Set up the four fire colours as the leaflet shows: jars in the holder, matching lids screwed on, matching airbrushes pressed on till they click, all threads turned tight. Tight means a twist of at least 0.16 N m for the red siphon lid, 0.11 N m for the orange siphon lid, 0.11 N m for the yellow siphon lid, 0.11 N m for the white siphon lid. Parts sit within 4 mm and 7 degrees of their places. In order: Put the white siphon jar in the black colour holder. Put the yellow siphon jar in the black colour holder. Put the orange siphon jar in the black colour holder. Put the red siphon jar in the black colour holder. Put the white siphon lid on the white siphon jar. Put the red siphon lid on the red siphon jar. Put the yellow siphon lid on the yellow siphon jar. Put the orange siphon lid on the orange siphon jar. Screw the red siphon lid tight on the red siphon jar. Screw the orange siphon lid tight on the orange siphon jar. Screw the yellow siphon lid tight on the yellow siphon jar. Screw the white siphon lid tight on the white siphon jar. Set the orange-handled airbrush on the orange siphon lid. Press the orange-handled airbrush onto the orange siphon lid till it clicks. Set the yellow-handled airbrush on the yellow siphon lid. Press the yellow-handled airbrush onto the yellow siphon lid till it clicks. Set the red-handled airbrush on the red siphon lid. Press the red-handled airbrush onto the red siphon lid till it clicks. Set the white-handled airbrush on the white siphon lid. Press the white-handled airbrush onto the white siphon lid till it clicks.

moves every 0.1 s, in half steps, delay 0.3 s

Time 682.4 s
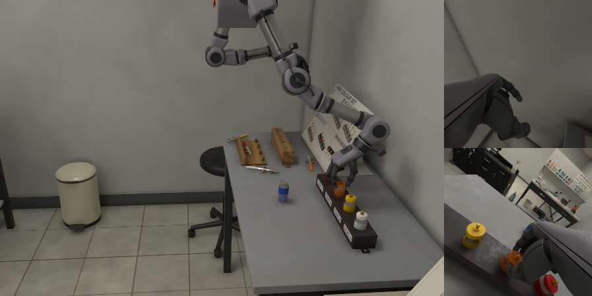C525 R612686582500600500401500490029t518525624i522570627m505568625r488543556l472540551e571606618 L607645787539588474444500417028t515483625i523424626m505457574r489460566l473462559e496616757

Rt498497500i500501500m500503500r500499506l500499505
Ri500499500r500500504l500499504
R500500500500496500500l500499504
R500500500500482500500r500500502
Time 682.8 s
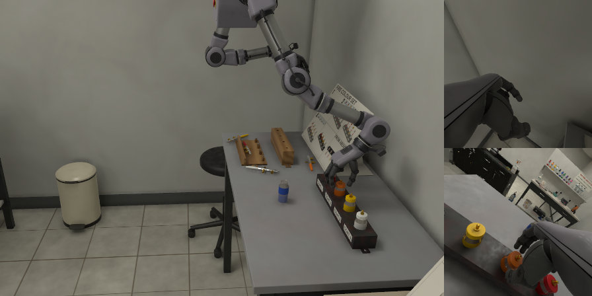C525 R612686582500600500401500490045t516517624i523578626m505577625r489540563l473539556e571606618 L607645787539588474444500417028t515483625i523424626m505457574r489460566l473462559e496616757

R500502500500462500500
R498502499500442500500
R499502502500430500500
R499500502500422500500
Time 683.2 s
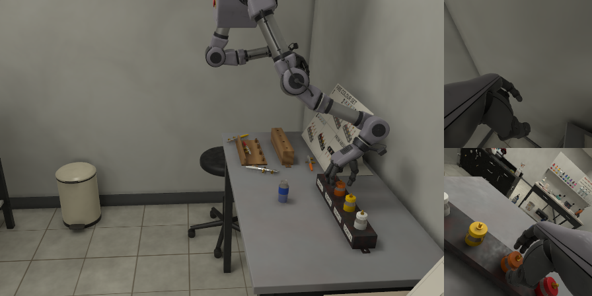C525 R613686581500600500403500476044t515517624i523577626m505577625r489540566l473538559e569608619 L607645787539588474444500417028t515483625i523424626m505457574r489460566l473462559e496616757

R502500501500416500500
R500502500498418499500
R500502500498422499500
R499500502500434500500
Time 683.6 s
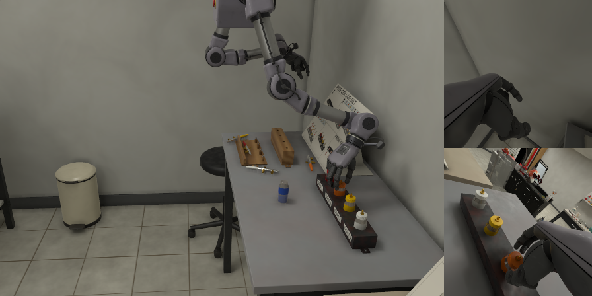C525 R613686582500600501430500429044t515517624i523577626m505577625r489540566l473538560e556614622 L607645787539588474444500417028t515483625i523424626m505457574r489460566l473462559e496616757

R500500500500450500500
R500500500499472497500
R500500500499490497500
hold
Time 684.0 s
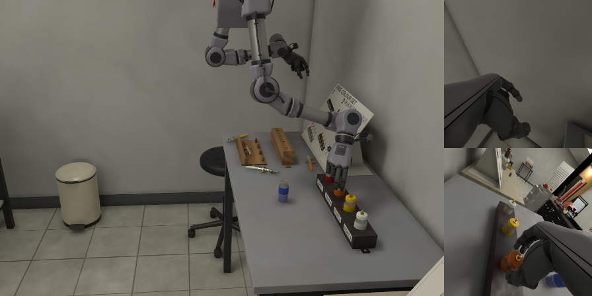C525 R613686582499600500471500404044t515517624i523577626m505577625r489540566l473538560e543616622 L607645787539588474444500417028t515483625i523424626m505457574r489460566l473462559e496616757

Rt500501500i500497500m500498500
Rt500505500i499494500m500495500
Rm500495500
Ri499494500m500495500
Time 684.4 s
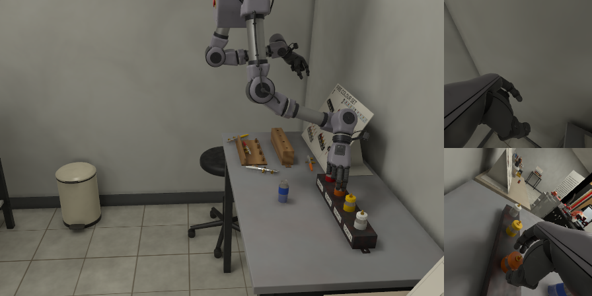C525 R613686582500600500476500403044t515517624i523576626m505576625r489540566l473538560e541616621 L607645787539588474444500417028t515483625i523424626m505457574r489460566l473462559e496616757

Rt500504500i499494500m500495500
Ri499494500m500495500
Rt500504500i499494500m500495500
Rt500504500i500498500m500495500
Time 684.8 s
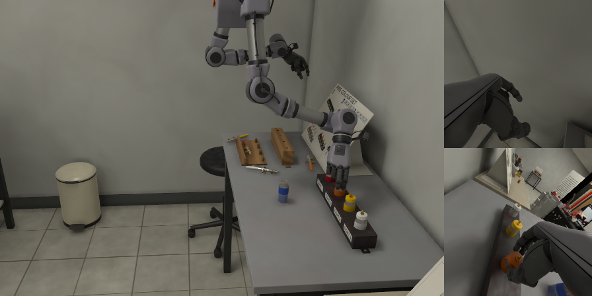C525 R613686582500600500476500403032t515522624i522568626m505570625r489540566l473538560e541616621 L607645787539588474444500417028t515483625i523424626m505457574r489460566l473462559e496616757

Rt500499500m500495500
Rt500506499i499494499m500497499
Rt501519495i499487496m500492496r500500497l500500498
Rt502526492i499485495m500490495
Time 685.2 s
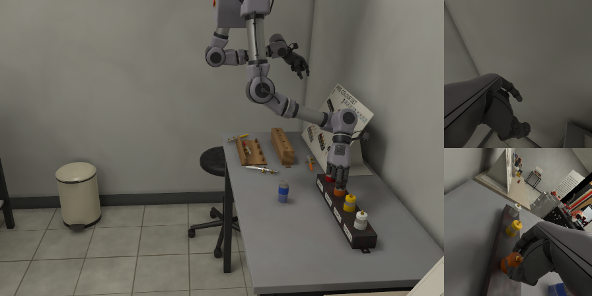C525 R613686582500600500476500403027t515524625i522566626m505565626r489540566l473538560e541616621 L607645787539588474444500417028t515483625i523424626m505457574r489460566l473462559e496616757

Rr500500497l500500497
Rt503525492m500489496r500500497
Ri499486496r500500497l500500498
Rr500500497l500500498
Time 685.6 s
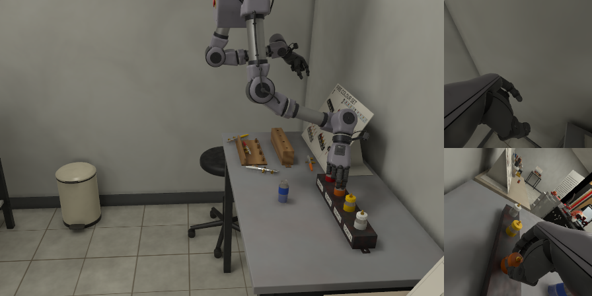C525 R613686582500600500475500403024t515525624i522564626m505564625r489540563l473538557e541616621 L607645787539588474444500417028t515483625i523424626m505457574r489460566l473462559e496616757

hold
Ri499485495r500501497l500500498
hold
Rr500501497l500501498
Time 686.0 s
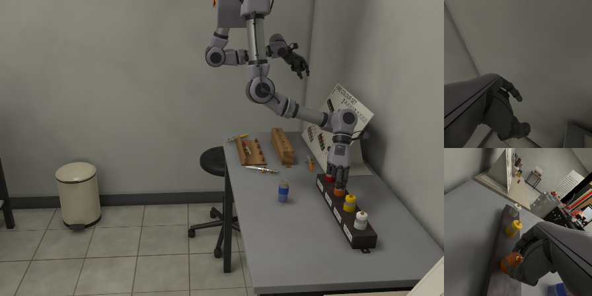C525 R613686582500600500475500403024t515526624i522564626m505565625r489540560l473538555e541616621 L607645787539588474444500417028t515483625i523424626m505457574r489460566l473462559e496616757

R499500502
hold
Rr500502499l500501498
hold
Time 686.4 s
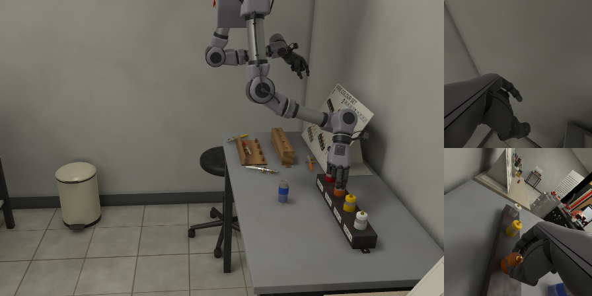C525 R613686582500600500476500403024t515526624i522564626m505565625r488541557l473539553e541616621 L607645787539588474444500417028t515483625i523424626m505457574r489460566l473462559e496616757

hold
R488504509495500493500
R480506516491502486500
R482506517494516490500t504526492i499484495m500488495l500501500
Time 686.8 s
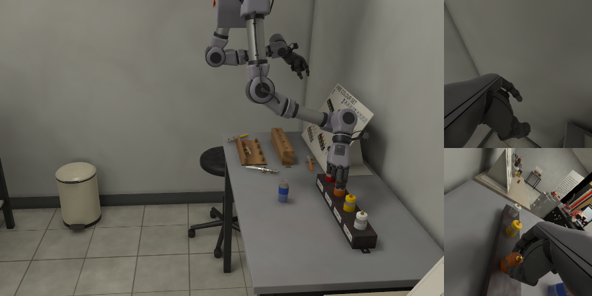C525 R612686582500600499475500403024t515526624i522564626m505565625r488543556l472540551e541616622 L607645787539588474444500417028t515483625i523424626m505457574r489460566l473462559e496616757

R491508513498532495500t502528490i498481493m500486494
R495508513500540500500t502530489i498478492m500484493
R495508513502542501500t503531488i498477491m500482492
R498508512504540502500
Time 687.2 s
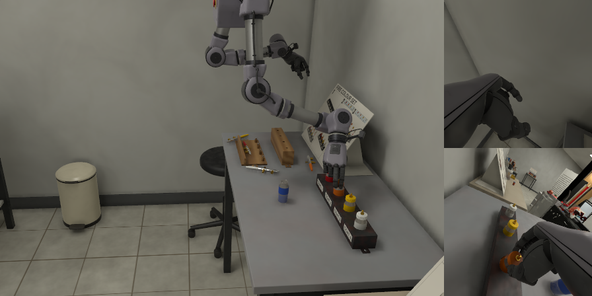C525 R611686583507600493465496406023t516527624i522566626m505565625r488543556l472540551e538617624 L607645786539588474444500417028t515483625i523424626m505457574r489460566l473462559e496616757

R500508513504540502500
R499508515504542502500
R500508516504542500500
R499508518504542500500t510530488i498478492m500480491
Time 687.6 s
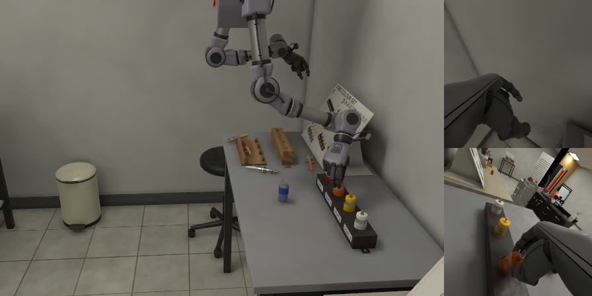C525 R611686583505599491440496420023t512528624i522565626m505566626r488543556l472541551e547616625 L607646786539588474444500417028t515483625i523424626m505457574r489460566l473462559e496616757

R501508519504542502500
R503508520504544502500t513530488
R502508522504542500500t508530488i498480492m500480491
R500506516509528500500
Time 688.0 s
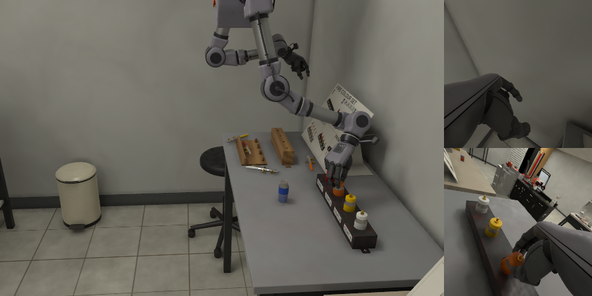C525 R612686582503599490420496440023t510529623i522565626m505568626r488543556l472541551e556614625 L607646786539588474444500417028t515483625i523424626m505457574r489460566l473462559e496616757

R502504508513512500500
R504502502515506501500
R503500499513504500500t507523492i499484495m500484494
R504500500509502500500t503508498i500495499m500494498
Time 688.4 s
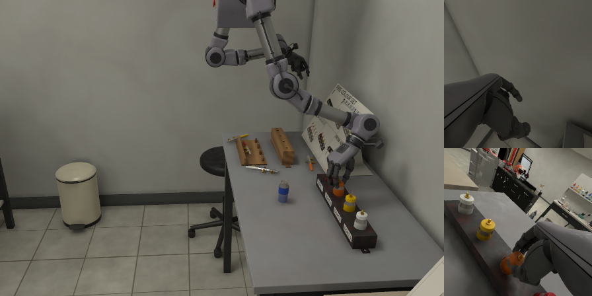C525 R612686582501600493411498455022t509529623i522565626m505569626r488543556l472541551e562612623 L607646786539588474444500417028t515483625i523424626m505457574r489460566l473462559e496616757

Rt500501500i500501500m500501500
Rt499500500i500501500
Ri500501500m500501500
Rt500500499i500501500
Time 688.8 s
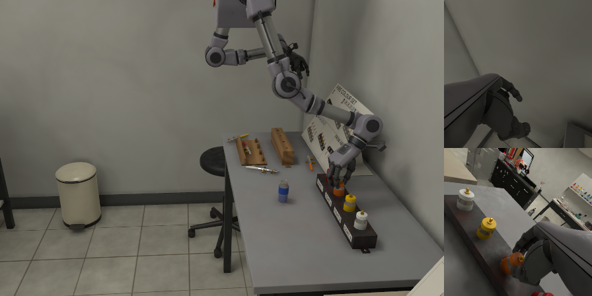C525 R612686581500600499410500456025t510527623i522566626m505569626r488543556l472541551e564611621 L607645787539588474444500417028t515483625i523424626m505457574r489460566l473462559e496616757

Rt500498500i500502500m500502500
Rt502493500i501507499m500506499r500499503l500499502
Rt504490501i501511499m500509499r500497506l501498505
Rt504492501i501508499m500505499r500497506l501497506
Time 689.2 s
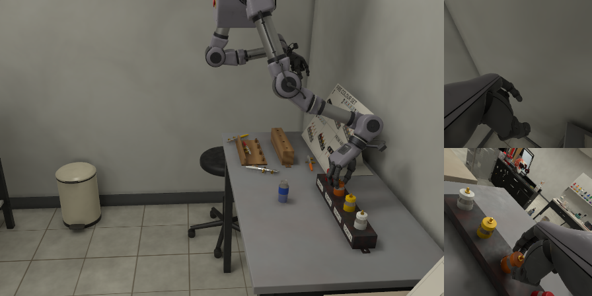C525 R613686582500600500410500456029t510526623i522569626m505572627r488543556l472541551e564611621 L607645787539588474444500417028t515483625i523424626m505457574r489460566l473462559e496616757

Rt503496501i500503500m500501500r500498506l500498505
Rm500498500r500500505l500499504
Rt501500500i500499500
Ri500499500r500500502
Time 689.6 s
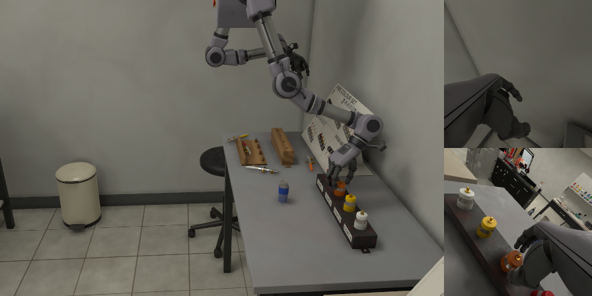C525 R613686582500600500410500456046t514517624i523578625m505578625r489540562l473537557e564611621 L607645787539588474444500417028t515483625i523424626m505457574r489460566l473462559e496616757

hold
hold
hold
hold
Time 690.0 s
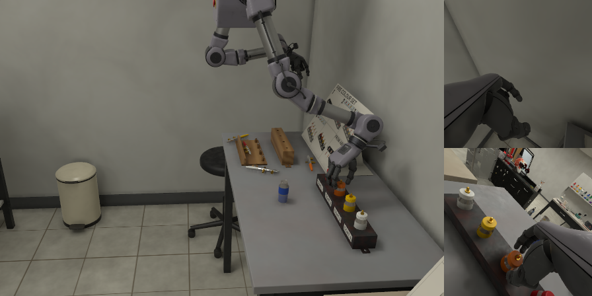C525 R613686582500600500410500456045t515517624i523577625m505577626r489540566l473537559e564611621 L607645787539588474444500417028t515483625i523424626m505457574r489460566l473462559e496616757

hold
hold
hold
R500498500
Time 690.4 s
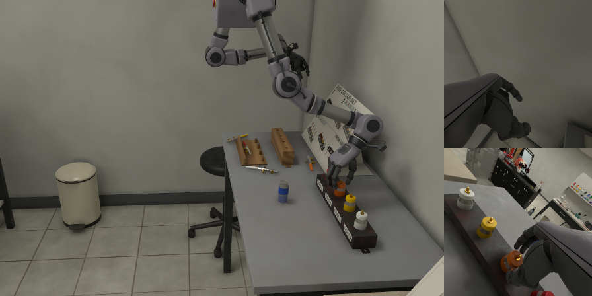C525 R613686582500600500410500456044t515517624i523576625m505577626r489540566l473537559e564611621 L607645787539588474444500417028t515483625i523424626m505457574r489460566l473462559e496616757

R498484499500492500500
R498466499500484500500
R499450502500476500500
R501440507500470500500
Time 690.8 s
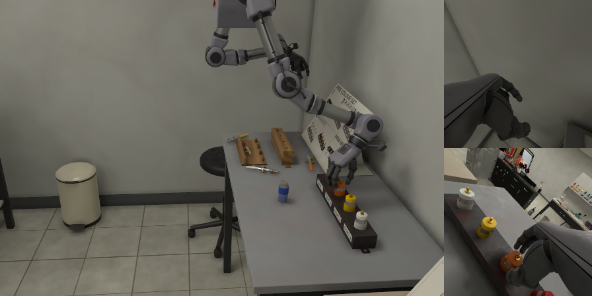C525 R613685582500600500411500455044t515517624i523576625m505577626r489540566l473537559e563611621 L607645787539588474444500417028t515483625i523424626m505457574r489460566l473462559e496616757

R498448524502466501500
R497458539502464501500
R497466548502466501500
R498470546500466500500
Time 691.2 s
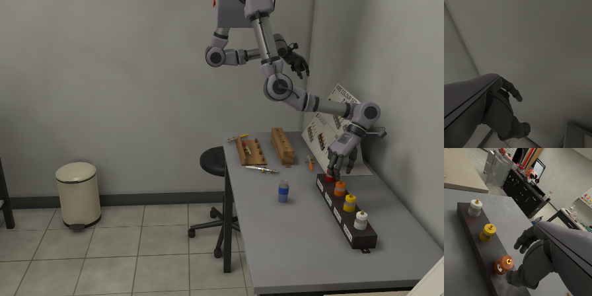C525 R612674584500600500422500437044t515517624i523576625m505577626r489540566l473537559e554613619 L607645787539588474444500417028t515483625i523424626m505457574r489460566l473462559e496616757

R499476536500474500500
R497484526500482500500
R500490513500490500500
hold
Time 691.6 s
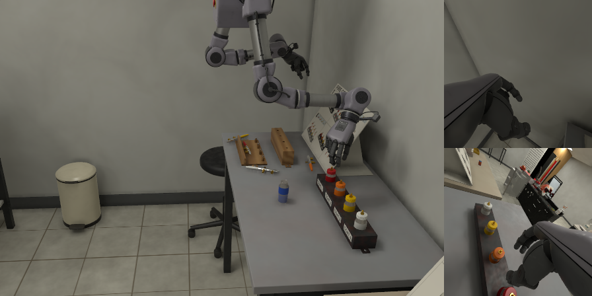C525 R612667593500600501439501421044t515517624i523576625m505577626r489540566l473537559e546616624 L607645787539588474444500417028t515483625i523424626m505457574r489460566l473462559e496616757

R500500500
hold
hold
hold
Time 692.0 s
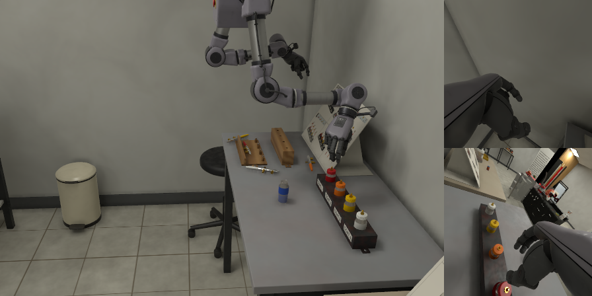C525 R612666595500600501442501418044t515517624i523576625m505577626r489540566l473537559e545617625 L607645787539588474444500417028t515483625i523424626m505457574r489460566l473462559e496616757

hold
hold
B500494500
B500481499
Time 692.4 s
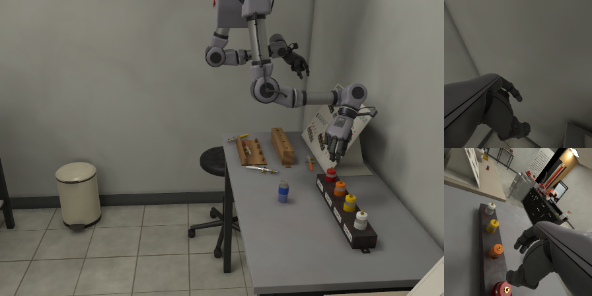C525 R612666595500600501442501419044t515517624i523576625m505577626r489540566l473537559e545617625 L607645787539588474444500417028t515483625i523424626m505457574r489460566l473462559e496616757

B500465499
B500452498
B500444498
B500440498
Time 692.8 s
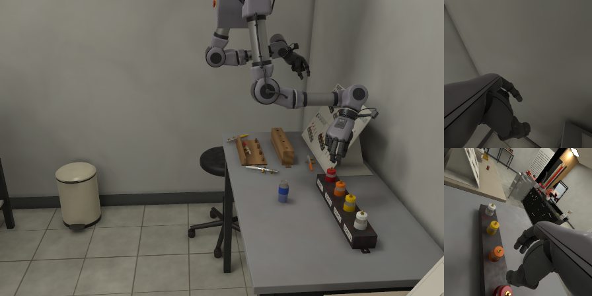C525 R612666588500600501442501419044t515517624i523576625m505577626r489540566l473537559e546617618 L608645780539588474444500417028t515483625i523424626m505457574r489460566l473462559e497616750

B499442498
B499446498
B500455499
B500469499
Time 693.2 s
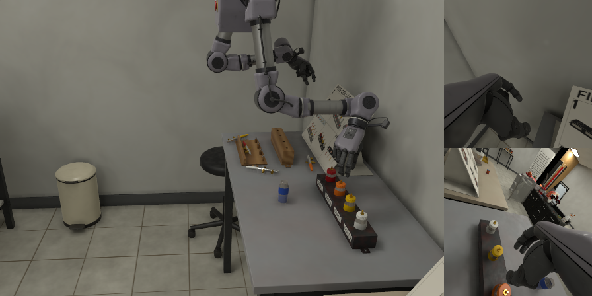C525 R614666563500600501441501419044t515517624i523576625m505577626r489540566l473537559e548617594 L611645755539588474444500417028t515483625i523424626m505457574r489460566l473462559e500616726

B500485500
hold
hold
hold
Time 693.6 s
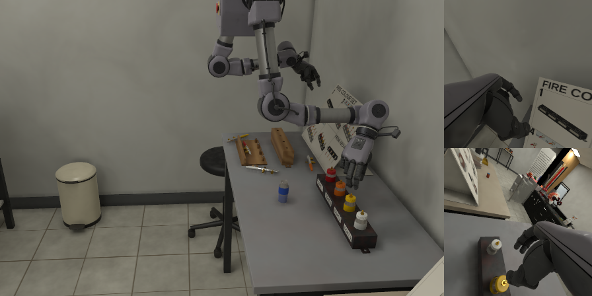C525 R615666547500600500441501419044t515517624i523576625m505577626r489540566l473537559e549617580 L612646739539588473444500417028t515483625i523424626m505457574r489460566l473462559e501616712

hold
hold
hold
hold
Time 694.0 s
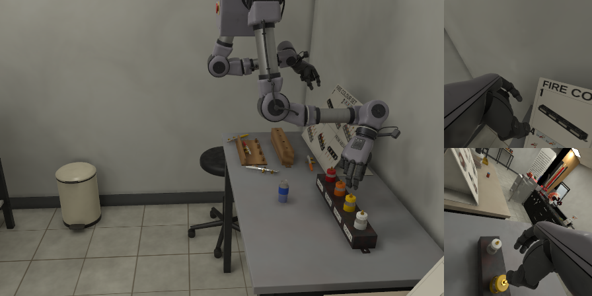C525 R615666549500600501441501419044t515517624i523576625m505577626r489540566l473537559e549617580 L612645741539588474444500417028t515483625i523424626m505457574r489460566l473462559e501616712

hold
hold
R500514513500490500500
R499530527500480500500
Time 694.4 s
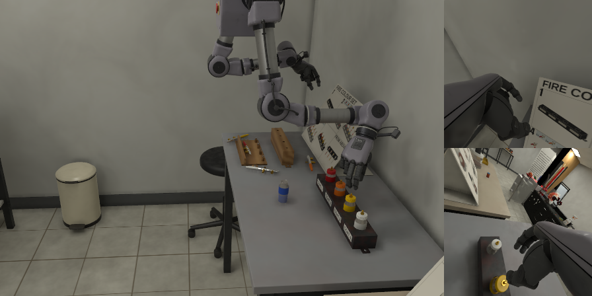C525 R615666549500600501441501419044t515517624i523576625m505577626r489540566l473537559e549617580 L612645741539588474444500417028t515483625i523424626m505457574r489460566l473462559e501616712

R498544538500474500500
R499548536498474499500
R500552525498480499500
R500552513500490500500
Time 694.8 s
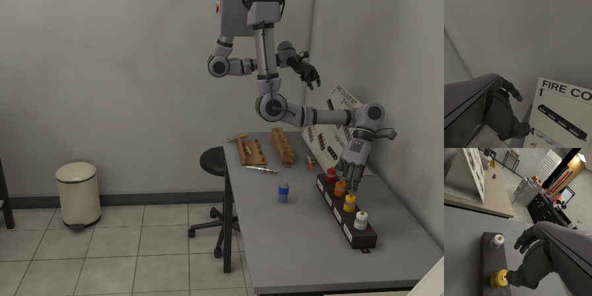C525 R615671553500600501451501413044t515517624i523576625m505577626r489540566l473537559e546618586 L612645741539588474444500417028t515483625i523424626m505457574r489460566l473462559e501616712

R501546503
R500542500
R500526500
hold
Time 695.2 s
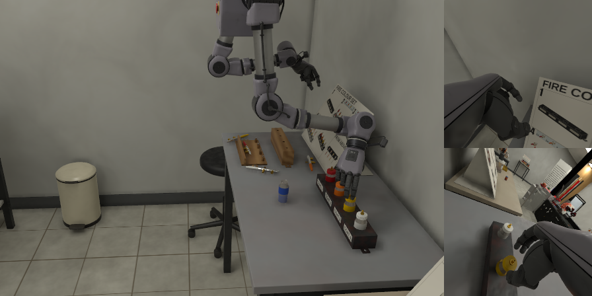C525 R615682557500600500459500409044t515517624i523576625m505577626r489540566l473537559e546619591 L612645741539588474444500417028t515483625i523424626m505457574r489460566l473462559e501616712

hold
hold
hold
hold
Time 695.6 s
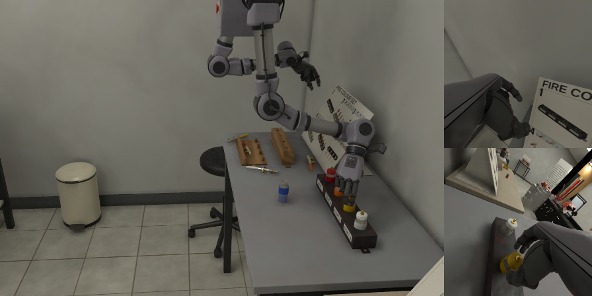C525 R615685557500600500459500409044t515517624i523576625m505577626r489540566l473537559e546619591 L612645741539588474444500417028t515483625i523424626m505457574r489460566l473462559e501616712

hold
hold
R500500500500496500500
R500500500500478500500
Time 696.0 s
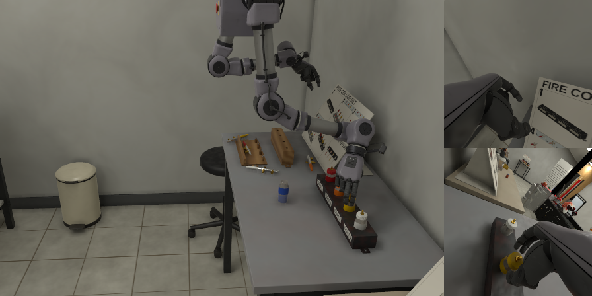C525 R615685557500600500459500409044t515517624i523576625m505577626r489540566l473537559e546619591 L612645741539588474444500417028t515483625i523424626m505457574r489460566l473462559e501616712

R500502500500454500500
R497502501500430500500
R497500501500414500500
R498500499500404500500
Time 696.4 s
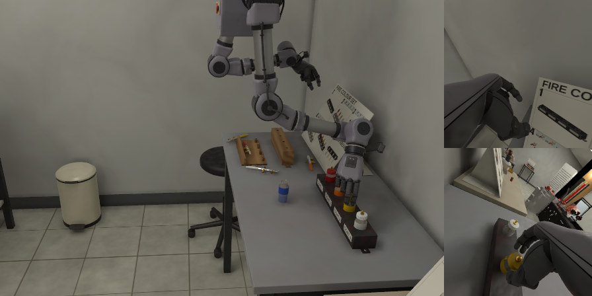C525 R615685557500600500474500403044t515517624i523576625m505577626r489540566l473537559e542619591 L612645741539588473444500417028t515483625i523424626m505457574r489460566l473462559e501616712

R500500500501400498500
R500500500501398498500
R500498500501398498500
R500498500501402498500
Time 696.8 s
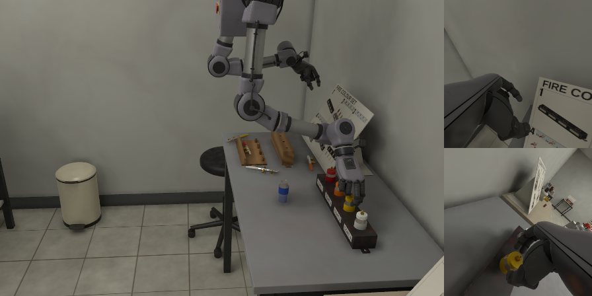C525 R615685557499600500540500408044t515517624i523576625m505577626r489540566l473537559e526618586 L612645741539588473443500417028t515483625i523424626m505457574r489460566l473462559e501616712

R500498500502406496500
R498498499502420496500
R500498500501436498500
R502500501501464498500
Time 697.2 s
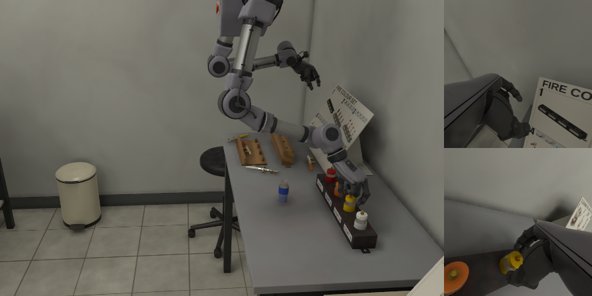C525 R615686557499600499590501456044t515517624i523576625m505577626r489540566l473537559e516611572 L612645741539588473443500418028t515483625i523424626m505457574r489460566l473462559e501616712

hold
hold
Rt500501500i500499500m500498500
Rt500505500i500495500m500494500
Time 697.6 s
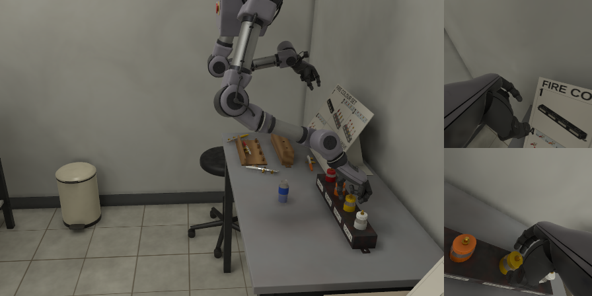C525 R615685557501600499599499484044t515517624i523576625m505577626r489540566l473537559e515608565 L612645741539588473444500417028t515483625i523424626m505457574r489460566l473462559e501616712

hold
Ri500496500m500494500
Rt500504500i500496500m500494500
Ri500496500m500494500
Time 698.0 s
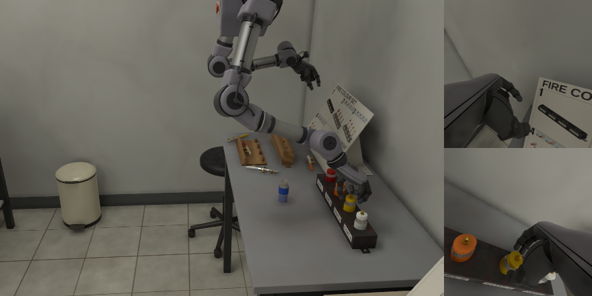C525 R615685557501600500599499484037t515521624i523573625m505572626r489540566l473537559e515608565 L612645741539588474444500417028t515483625i523424626m505457574r489460566l473462559e501616712

Rt500504500i500496500m500494500
Rt500504500i500496500m500494500
Rt500499500i500496500m500499499
Ri500495500m500500499
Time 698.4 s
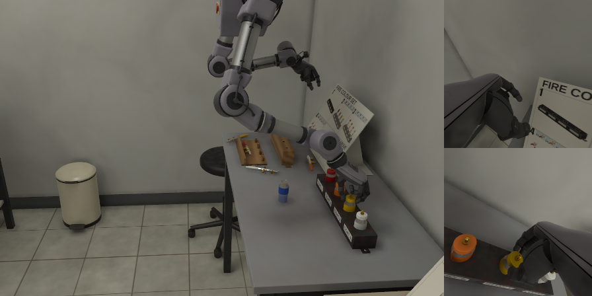C525 R615685557501600500599499484028t515524624i522568625m505566626r489540566l473537559e515608565 L612645741539588474444500417028t515483625i523424626m505457574r489460566l473462559e501616712

Rt501513497i500496499m500493497r500500499l500500499
Rt503527492i499491497m500487495r500500497l500500498
Rt503527492l500500497
Ri499490496m500487495r500500497
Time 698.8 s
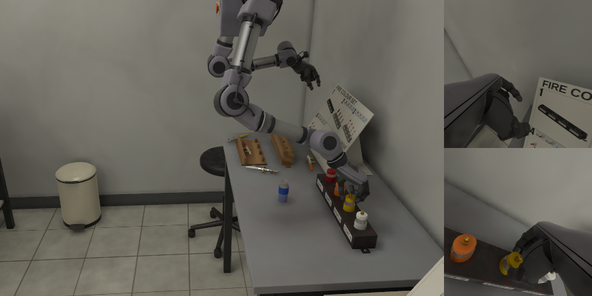C525 R615685557501600500599499484026t514523624i522565625m505564625r489540566l473537559e515608565 L612645741539588474444500417028t515483625i523424626m505457574r489460566l473462559e501616712

Ri499489497r500500497l500500498
Rl500500498
Rr500500497l500500498
hold
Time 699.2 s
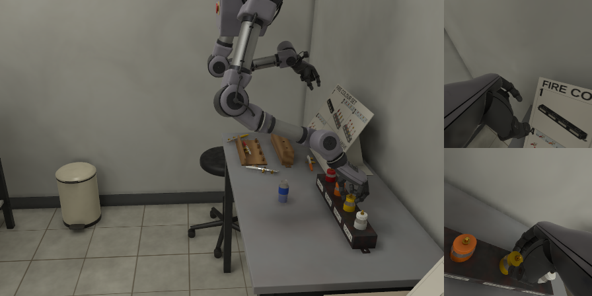C525 R615685557501600500599499484024t515526624i522566625m505564625r489540562l473537556e515608565 L612645741539588474444500417028t515483625i523424626m505457574r489460566l473462559e501616712

R498500499r500501497l500501498
R491502495
R486504492502504501500
R488504496501524503500t502524493r500501498l500501498
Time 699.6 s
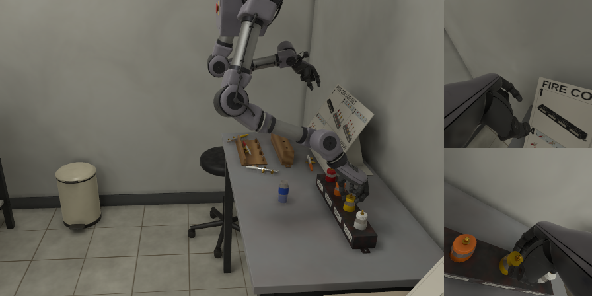C525 R615685557501600500599499484024t515526624i522566625m505564625r489540559l473538554e515608565 L612645741539588474444500417028t515483625i523424626m505457574r489460566l473462559e501616712

R491506500501548503500t502526491i499487496m500485494
R493506505499570502500t502529489i499485495m500483493r500501499
R494506503499584502500t503532488i499484495m500482492r500501499l500501499
R494506503499596502500
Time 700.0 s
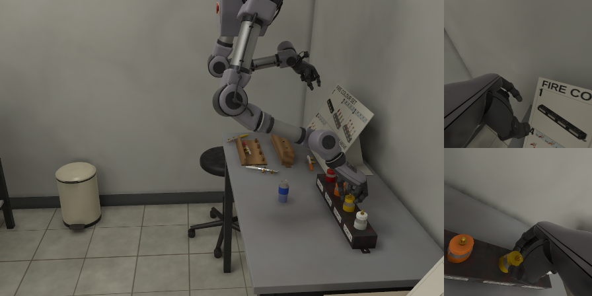C525 R614685556501600500595500468023t515527624i522566625m505564625r488542556l473539552e514609568 L613645741539588474444500417028t515483625i523424626m505457574r489460566l473462559e501616712

R494506503499602502500
R494506506499602502500i499484494
R494506506501602503500
R497504505501602503500
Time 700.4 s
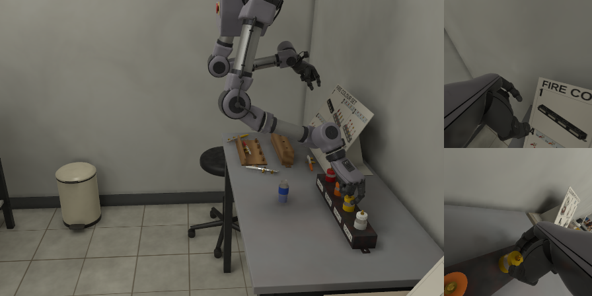C525 R614685556501600500555500417023t515527624i522566625m505564625r488543555l472540551e520616582 L612645741539588474444500417028t515483625i523424626m505457574r489460566l473462559e501616712

R497504505501604503500
R497504505499602502500
R499504506501600503500
R499504506501596503500
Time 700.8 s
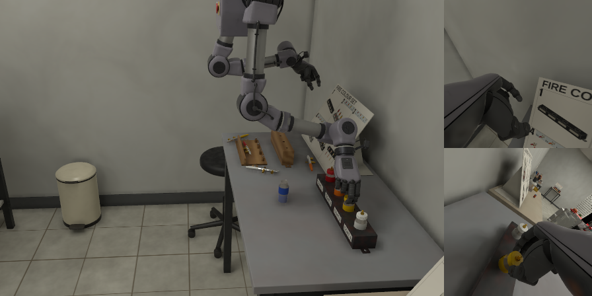C525 R613686557501600500485501401023t514526624i522565625m505563625r488543555l472540551e537619591 L612645741539588474444500417028t515483625i523424626m505457574r489460566l473462559e501616712

R500504504501592503500
R500502504501576503500
R501502503501558503500
R504500497501534503500
